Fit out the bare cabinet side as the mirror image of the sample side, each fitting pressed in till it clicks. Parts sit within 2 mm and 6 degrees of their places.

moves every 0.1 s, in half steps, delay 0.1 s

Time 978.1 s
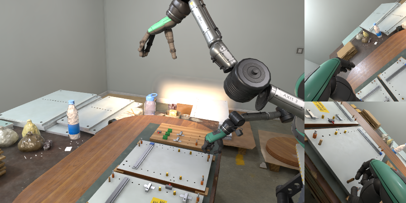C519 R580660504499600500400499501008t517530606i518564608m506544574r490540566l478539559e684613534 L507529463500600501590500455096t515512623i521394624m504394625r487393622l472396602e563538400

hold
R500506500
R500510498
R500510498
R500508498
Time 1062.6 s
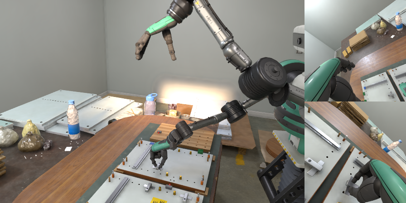C519 R510660477499600501406499535002t515535624i516558625m507545563r489543556l478542551e604606517 L505529451500600501599500483096t515512623i521394624m504394625r487393622l472396602e577538406

hold
hold
hold
hold
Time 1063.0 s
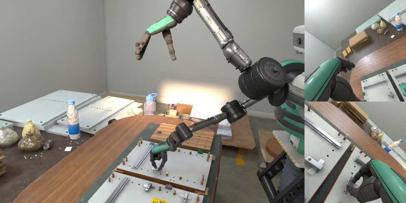C519 R510661478499600500406499535002t515535624i516558625m507545563r489543556l478542551e604607517 L505529451500600501599500483096t515512623i521394624m504394625r487393622l472396602e577538406

R500504502498504496500
R500506502499506494500e491486491
R498506502497508492500
R500504502499506494500
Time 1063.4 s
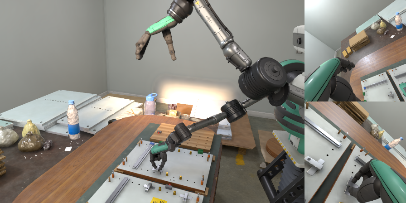C519 R510661478502600500407502538002t515535624i516558625m507545563r489543556l478542551e603606516 L505529451500600501599500483096t515512623i521394624m504394625r487393622l472396602e577538406

R500502502e492492499
hold
hold
hold
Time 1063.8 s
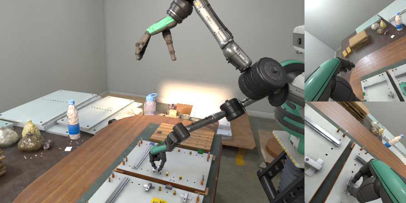C519 R510662478504600499408504540002t515535624i516558625m507545563r489543556l478542551e602604516 L505530451500600501599500483096t515512623i521394624m504394625r487393622l472396602e577538406

hold
R500502498498502498500
R498504498e494490497
Re494488499
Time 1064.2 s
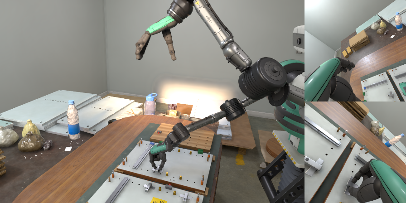C519 R510663478505600498409505540002t515535624i516558625m507545563r489543556l478542551e601603515 L505529451500600501599500483096t515512623i521394624m504394625r487393622l472396602e577538406

R498502502
R500506500e498494502
R502508500e496494504
R500508500e496494504
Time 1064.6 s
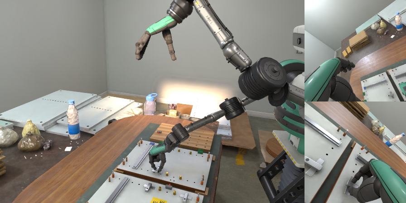C519 R510664478505600498409505540002t515535624i516558625m507545563r489543556l478542551e601602515 L505530451500600501599500483096t515512623i521394624m504394625r487393622l472396602e577538406

R500506500t503514495i502488496e498494502
R500506500
hold
hold
